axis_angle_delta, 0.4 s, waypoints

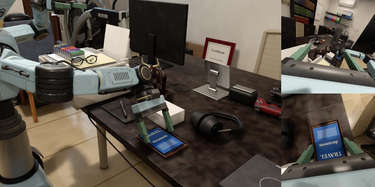R 369 -646 29, 0 -53 -85, -100 0 0, 97. L 384 -66 396, 49 -87 -7, -87 -49 9, 110. Camera -118 -1162 509, 56 71 -42, 78 -62 0

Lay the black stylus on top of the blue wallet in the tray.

right position: 0.0 0.6 2.6; rotation: 0.33 0.05 -0.94 1.0
